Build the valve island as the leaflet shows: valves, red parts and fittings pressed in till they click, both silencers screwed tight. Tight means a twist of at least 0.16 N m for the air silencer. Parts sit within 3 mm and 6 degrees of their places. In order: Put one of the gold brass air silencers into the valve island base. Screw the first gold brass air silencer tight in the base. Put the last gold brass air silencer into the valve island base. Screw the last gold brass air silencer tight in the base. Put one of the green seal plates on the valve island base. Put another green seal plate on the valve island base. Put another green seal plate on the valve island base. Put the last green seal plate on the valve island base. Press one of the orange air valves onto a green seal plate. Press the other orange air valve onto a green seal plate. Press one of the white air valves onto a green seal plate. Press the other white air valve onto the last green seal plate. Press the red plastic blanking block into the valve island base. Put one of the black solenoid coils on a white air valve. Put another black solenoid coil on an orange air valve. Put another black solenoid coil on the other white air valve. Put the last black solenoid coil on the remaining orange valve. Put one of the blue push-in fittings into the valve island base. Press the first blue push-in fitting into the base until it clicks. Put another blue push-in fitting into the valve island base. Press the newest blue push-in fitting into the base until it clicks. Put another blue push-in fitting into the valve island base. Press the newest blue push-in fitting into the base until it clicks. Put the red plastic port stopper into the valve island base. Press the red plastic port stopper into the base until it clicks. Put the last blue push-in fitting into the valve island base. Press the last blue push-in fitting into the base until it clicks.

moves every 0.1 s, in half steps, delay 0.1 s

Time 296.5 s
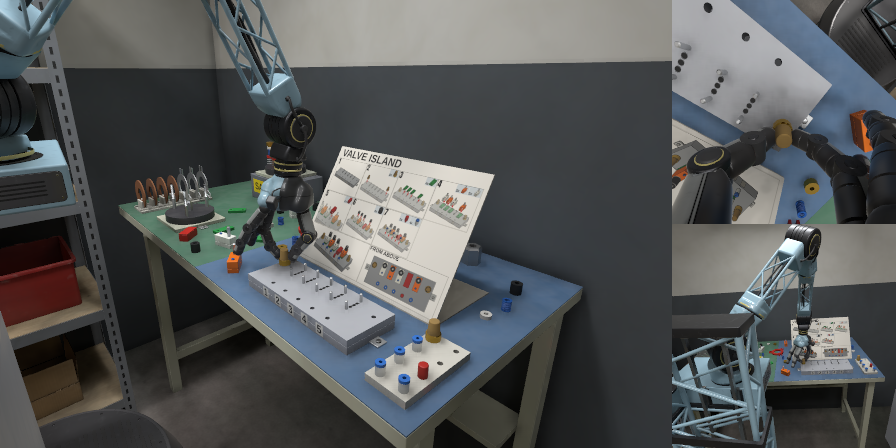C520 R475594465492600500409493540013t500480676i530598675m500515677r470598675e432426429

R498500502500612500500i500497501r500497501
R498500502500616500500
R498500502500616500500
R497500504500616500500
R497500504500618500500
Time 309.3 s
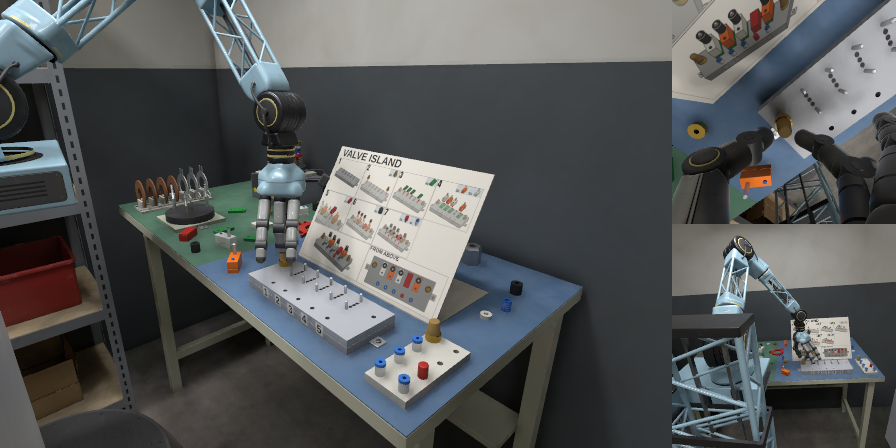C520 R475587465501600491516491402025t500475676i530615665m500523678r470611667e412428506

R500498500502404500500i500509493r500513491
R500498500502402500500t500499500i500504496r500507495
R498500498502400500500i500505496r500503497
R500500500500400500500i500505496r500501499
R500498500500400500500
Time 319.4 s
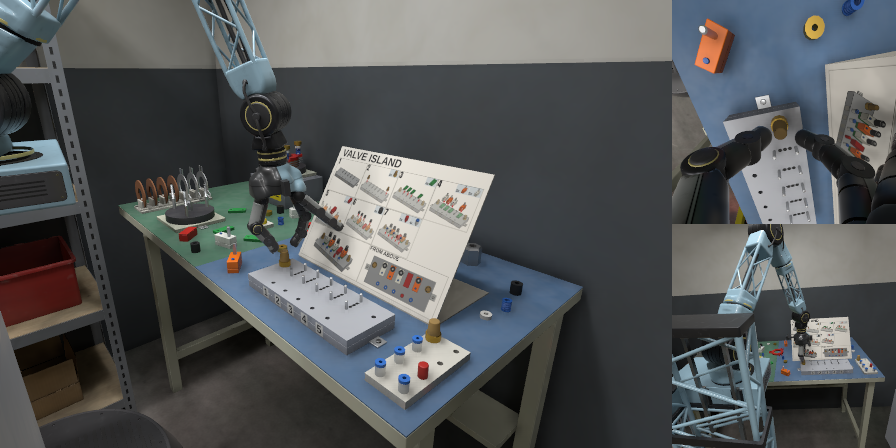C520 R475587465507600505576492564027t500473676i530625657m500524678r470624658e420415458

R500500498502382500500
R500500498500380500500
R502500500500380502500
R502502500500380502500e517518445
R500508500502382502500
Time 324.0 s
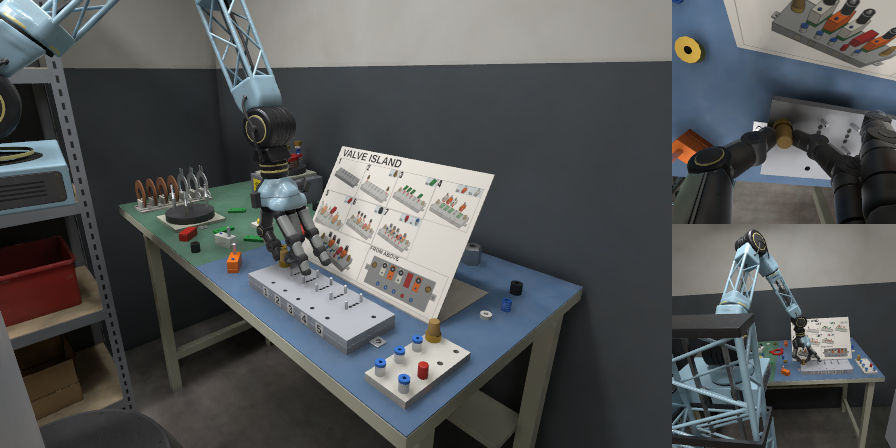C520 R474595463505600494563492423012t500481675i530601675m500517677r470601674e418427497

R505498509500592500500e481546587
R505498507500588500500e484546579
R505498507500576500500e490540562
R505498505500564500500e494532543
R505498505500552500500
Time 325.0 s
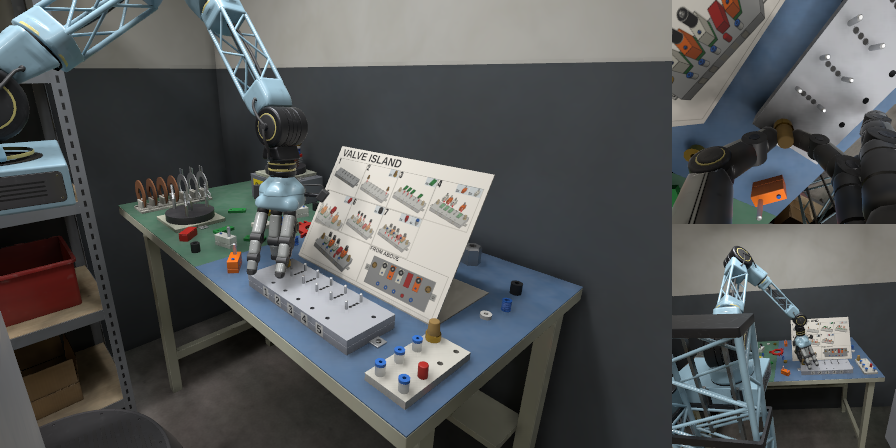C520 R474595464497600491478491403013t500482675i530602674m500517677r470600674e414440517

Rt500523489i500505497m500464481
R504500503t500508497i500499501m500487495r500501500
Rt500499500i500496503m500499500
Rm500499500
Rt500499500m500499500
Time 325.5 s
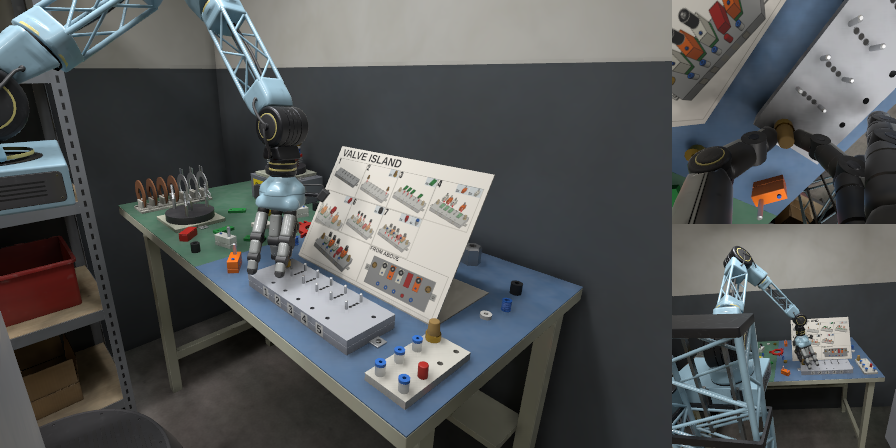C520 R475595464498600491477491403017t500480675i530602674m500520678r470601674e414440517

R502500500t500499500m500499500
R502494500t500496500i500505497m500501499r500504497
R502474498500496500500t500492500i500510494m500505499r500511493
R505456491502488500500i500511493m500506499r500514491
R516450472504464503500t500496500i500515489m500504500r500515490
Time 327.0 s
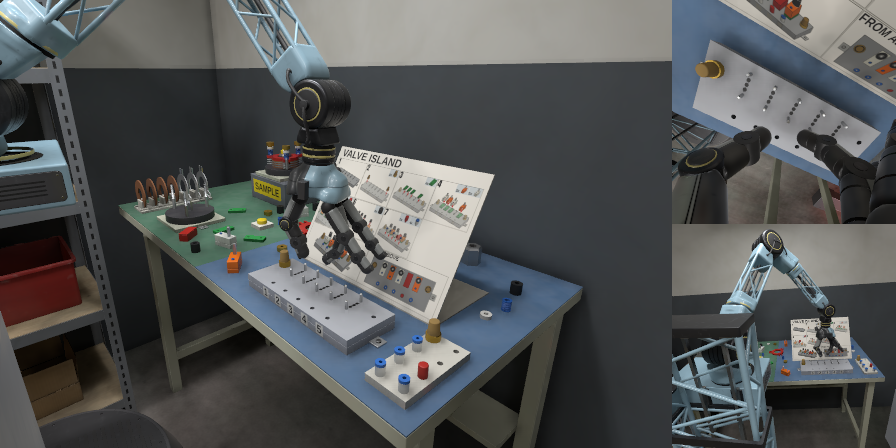C520 R497581433495600500597505475030t500473675i530622660m500526678r470617664e431428470

R549498441510410501500r500504496e529510414
R551500441510410499500e527516416
R551500443512410498500r500506495e525518414
R553500443512410496500
R553498445512410496500
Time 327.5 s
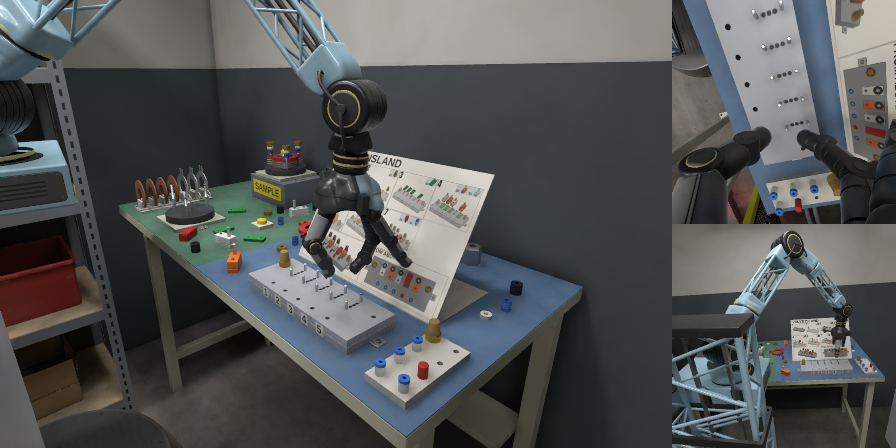C520 R510581418493600504584503555030t500473675i530622660m500526678r470617664e438432448

R556500446511410494500r500505496
R556502448511410494500r500505496
R558502450511410494500r500505496
R561504454513410492500r500504496
R565506459513410492500r500503497e523552428
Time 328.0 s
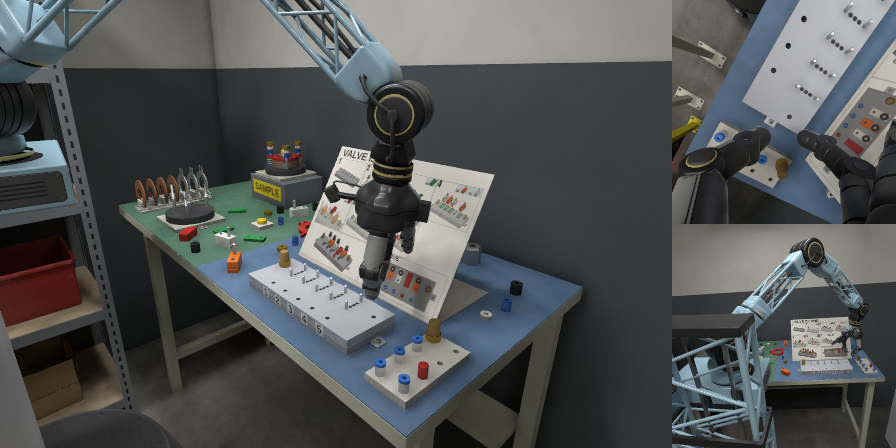C520 R525581405492599508516493598030t500473675i530622660m500526678r470623659e443441426

R570508463513412490500e526562436
R575512474513416490500e527570446
R574516482511422491500
R562524496509444493500
R543532508505468495500
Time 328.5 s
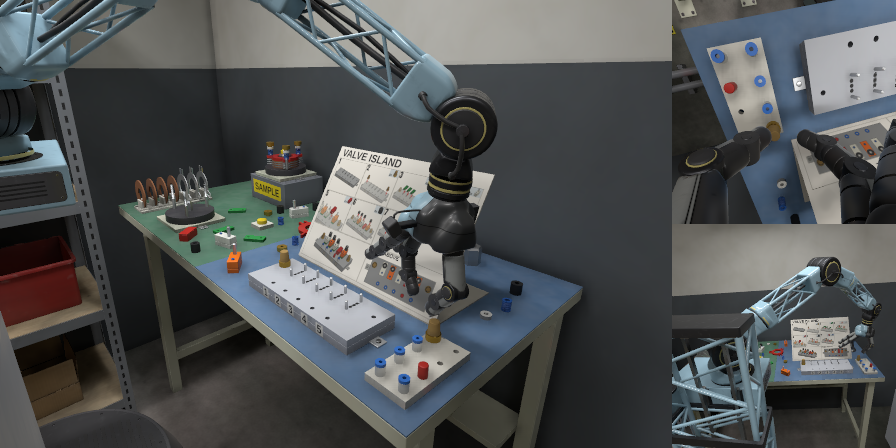C520 R542584399490599512451485586030t500473675i530622660m500526678r470625657e450456414

R521524509501486496500
hold
hold
hold
hold
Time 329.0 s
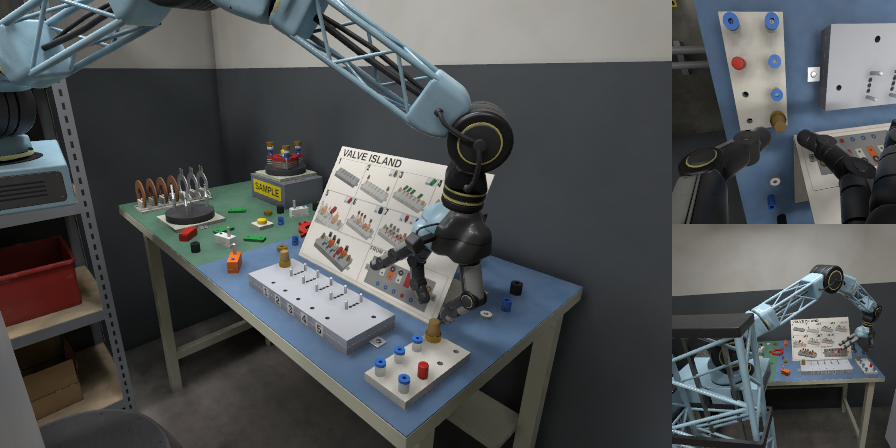C520 R546588400491599513443485580030t500473675i530622660m500526678r470625657e453464412

hold
R502520504
R505540505
R503552506
R500546502
R500526500
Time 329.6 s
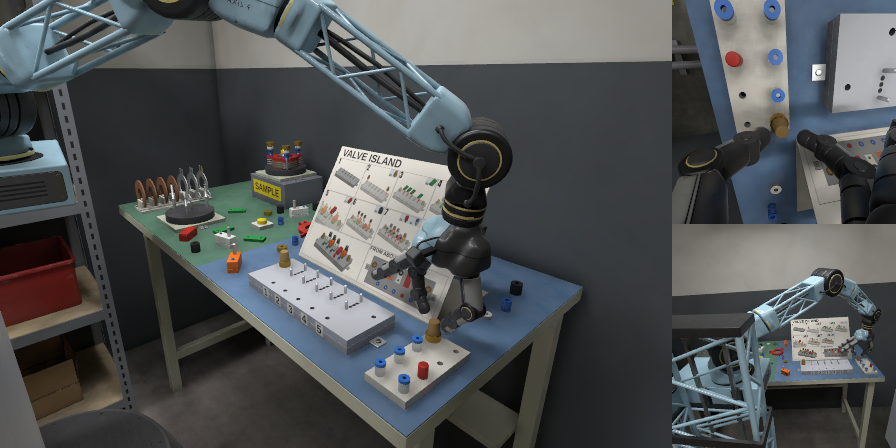C520 R547596401491599513443484581030t500473675i530622659m500526678r470625657e455470412

R500510500
hold
hold
R500500500t500501500i500503497m500499500
R498502500t500504500m500496500
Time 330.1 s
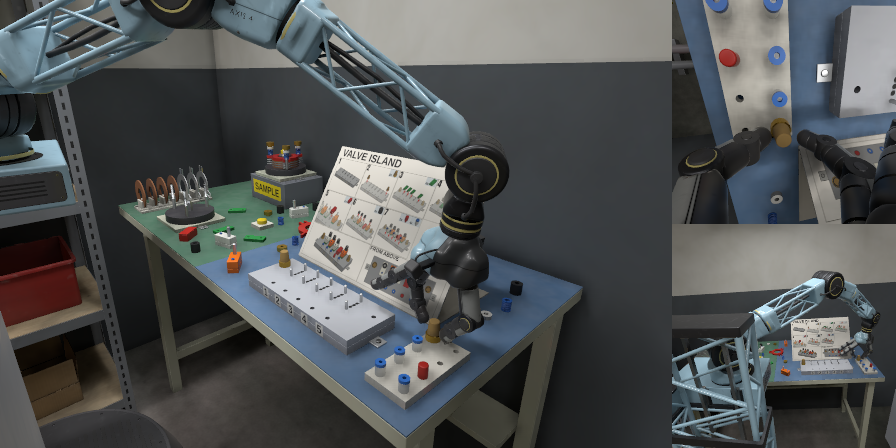C520 R547598401491599513443485581030t500473675i530622659m500526678r470625657e455470412

hold
Rt500504500i500503497m500496500
Rt500504500m500496500
Rt500499500m500496500
Rm500496500
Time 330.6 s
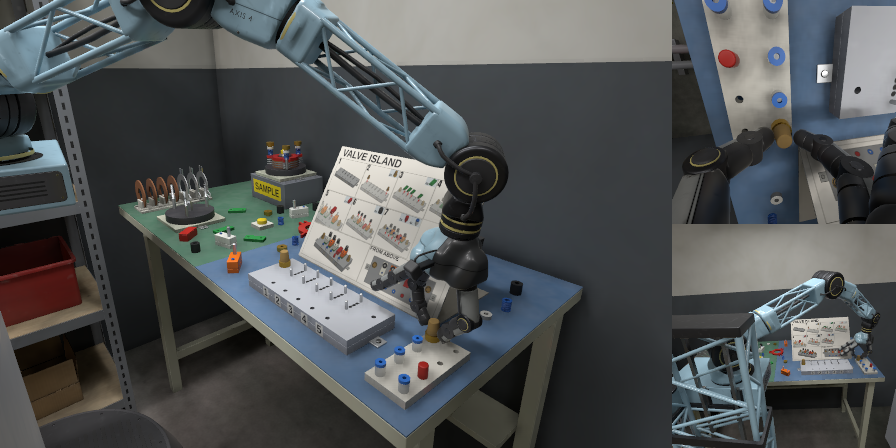C520 R546598401491599513443485581021t500477676i530621660m500520678r470625657e455470412

R500500502t500498500m500496500
R500498502m500495500
R500494500m500499500
R500476500t500505499i500503497m500494498r500498502
R492460503500496502500t500510497i500499501m500487494r500493506
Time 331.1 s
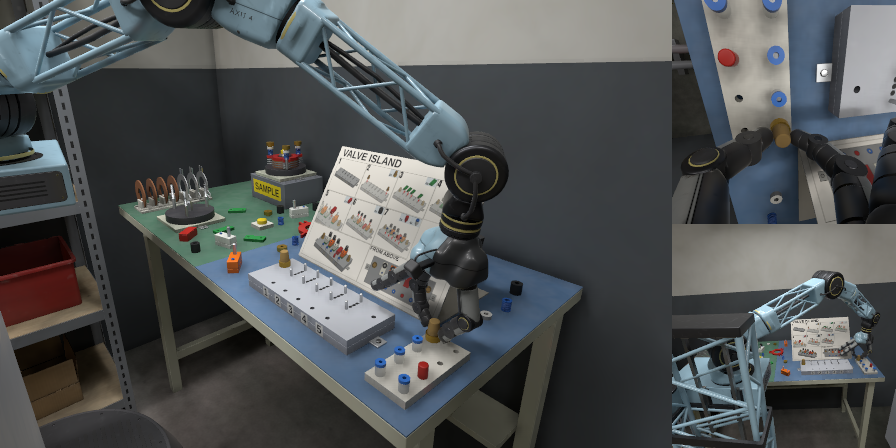C520 R547598401491599513443485581019t500475676i530621661m500516678r470625657e455469412

R462450517500476500500t500513495i500495504m500481491r500493506
R427454532500454500500t500507498i500493506m500492497r500492506
R402466541500440500500i500492506r500492506
R401482543500438502500t500502500m500500501r500492506
R429498531500454502500t500496503i500512490m500508505r500510492
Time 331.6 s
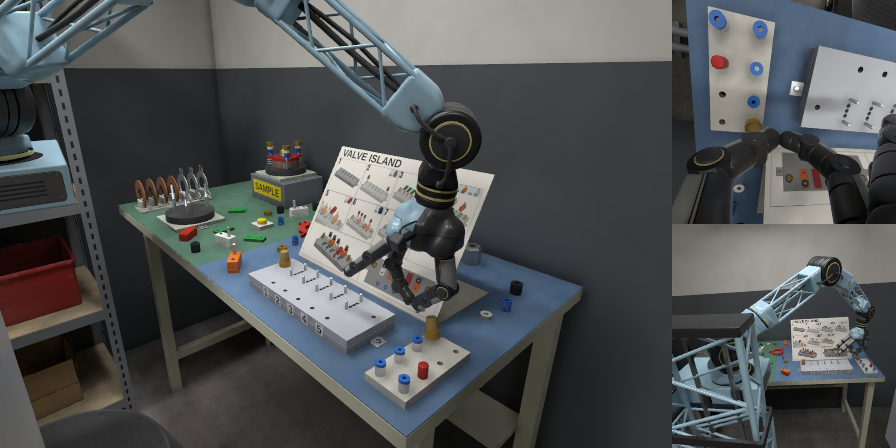C520 R534588407489599510423485562000t500483673i530613667m500504673r470615665e448453413

R470502514t500499503m500504505
Rt500501502m500502503
R500502500t500504501m500497501
Rt500505500
R500498500t500502500m500504500
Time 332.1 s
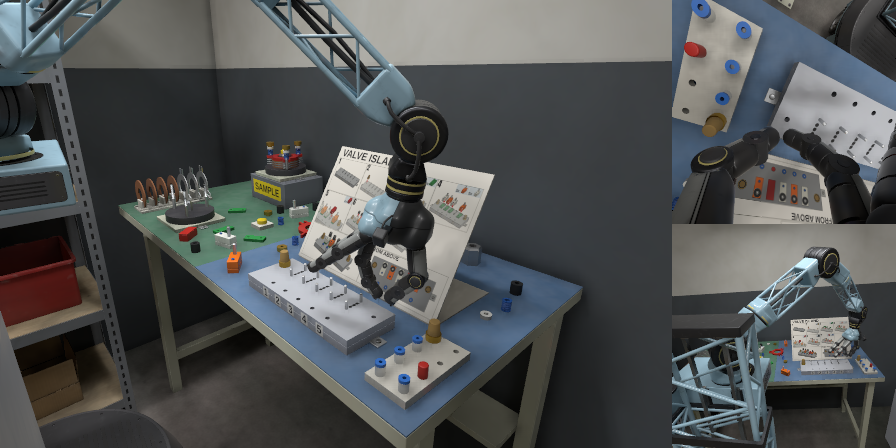C520 R525588410486599507412485545001t500484676i530625657m500508678r470625657e444447414

R506490497500502500500t500498500m500508500
R511478494500508500500t500493500m500511500
R534476485500522500500t500490500m500512500
R559488474500538500500t500489500m500511500
R576506468500548500500
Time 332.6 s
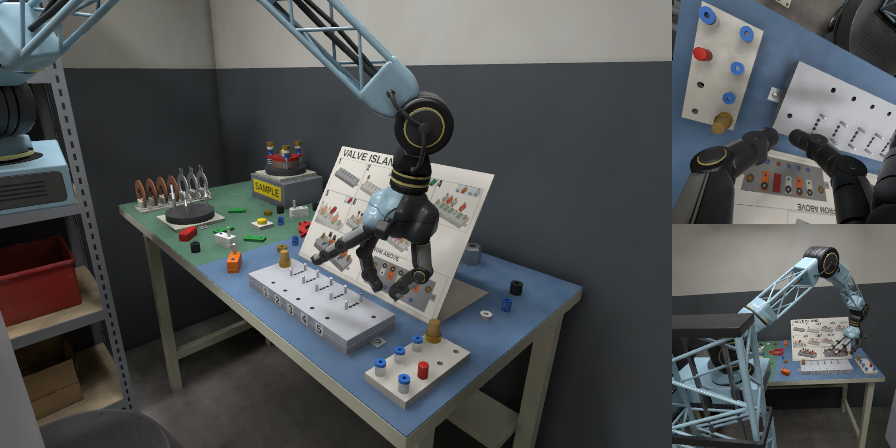C520 R528584409487599508416485551015t500480676i530625657m500518678r470625657e444447414

R578514466500550500500
R565516471500542500500
R546520480500530498500
R525516489500516498500
R510506497
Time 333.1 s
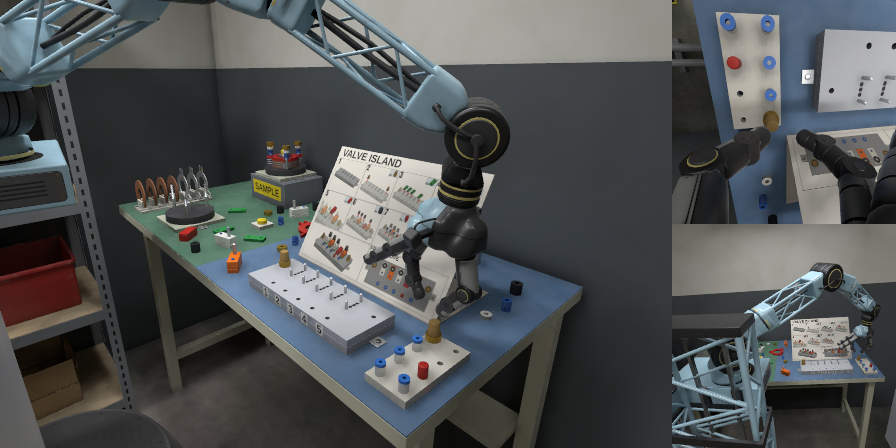C520 R546588402490599513442484580030t500472676i530625657m500525678r470625657e453464412

hold
hold
R500520498
R500540498
R500552498
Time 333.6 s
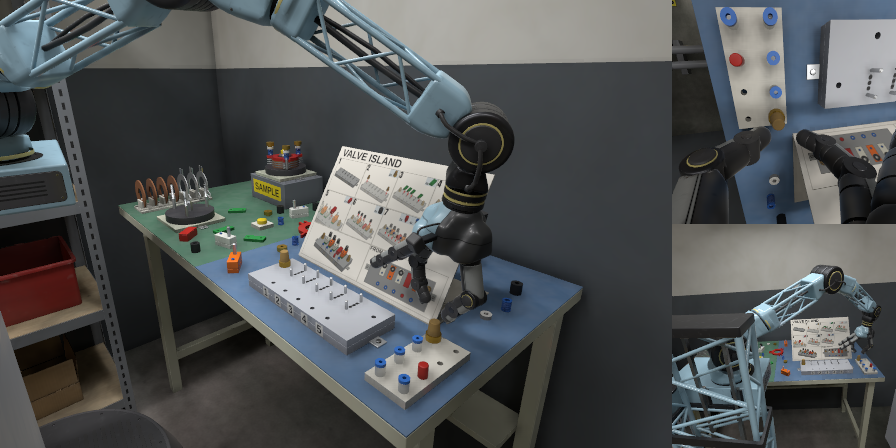C520 R546591401491599513443484580030t500472676i530625657m500525678r470625657e454467412

R500544500
R500526500
hold
hold
R498498500
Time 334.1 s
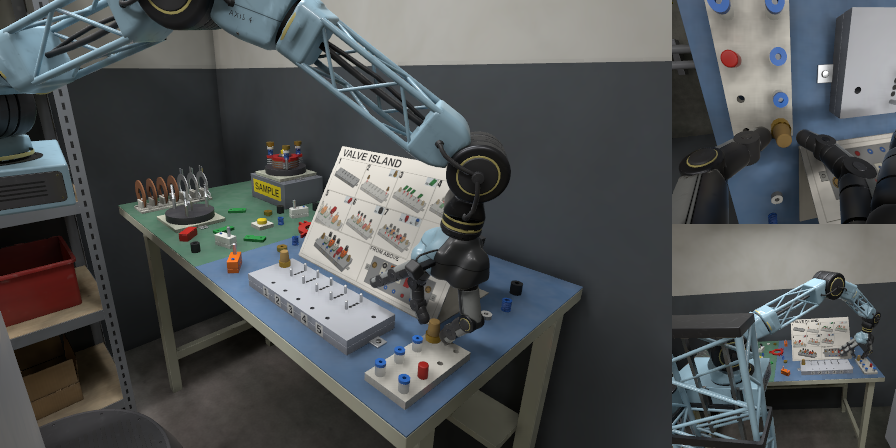C520 R547598401491599513443484580030t500472676i530625657m500525678r470625657e455471411

Rt500502500m500498500
R498500500500502500500t500506500m500495500
Rm500495500
Rt500506500m500495500
R500500502t500500499m500495500
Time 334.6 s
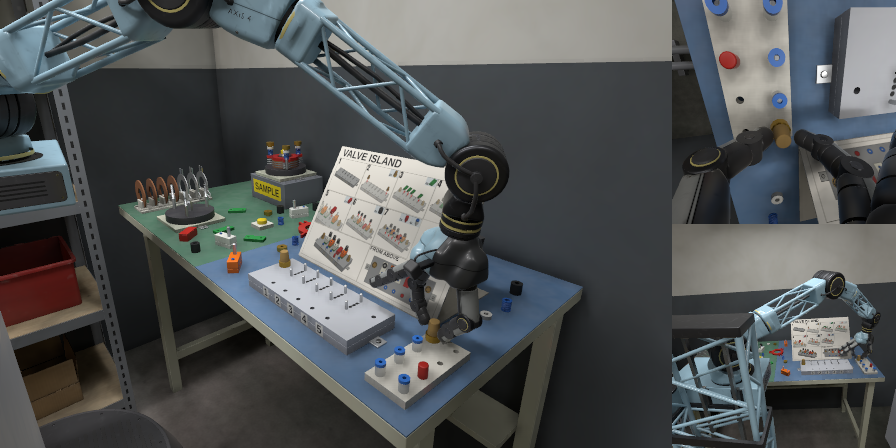C520 R546598401491599513443484581021t500477676i530625657m500521678r470625657e455470411

Rt500499500m500495500
Rt500502499m500499499
R500500500t500508498i500498501m500493497r500498501
Rt500512496i500494505m500487494r500494505
Rt500509497i500493506m500490496r500493506
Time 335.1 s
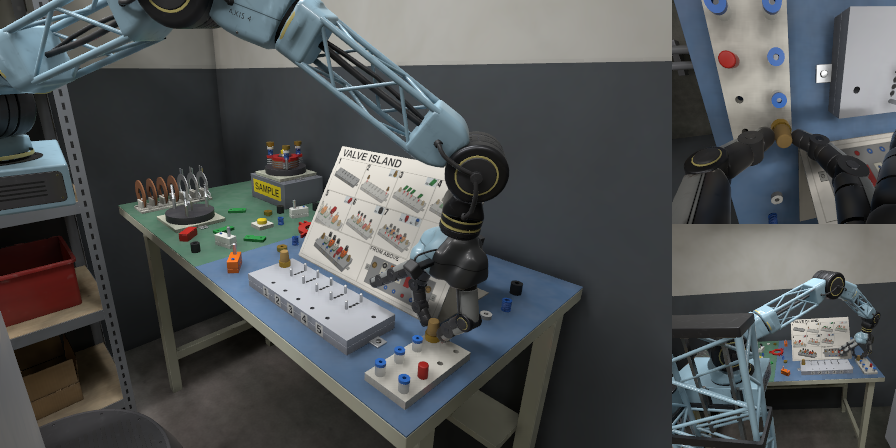C520 R546598401491599513443484581016t500478676i530623658m500518678r470623658e455471411

R500494500i500492506m500489496r500492506
R498476500i500492506r500492506
R492458503500496500500t500508497i500492506r500492506
R462450517500476500500t500509497i500492505m500488496r500492505
R428454534500454500500i500492505m500487495r500492505
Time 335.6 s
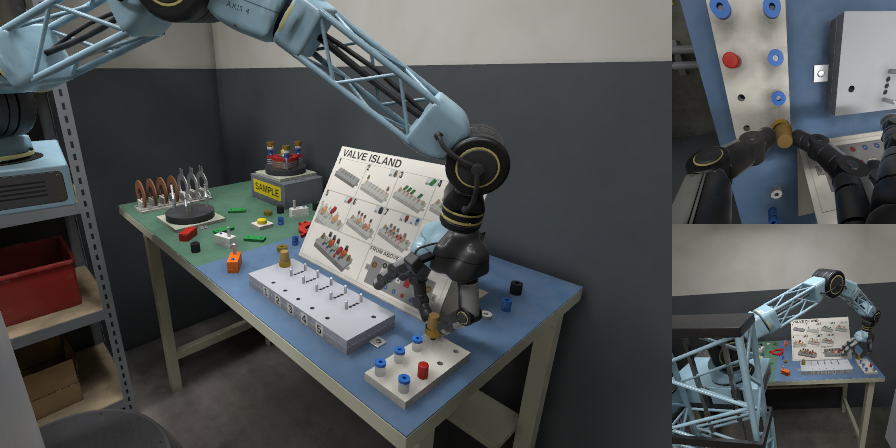C520 R546594401491599513443485580015t500479676i530613667m500517677r470613666e454467411

R403466545500438500500t500511496i500492505m500485494r500492505
R399480543500436500500t500512495i500492505m500483493r500492505e458416516
R422502534500450502500t500513495i500493504m500481492r500492504e473448512
R451516523500468502500i500496502r500495502e487482496
R477514509i500498501r500497501e498500488
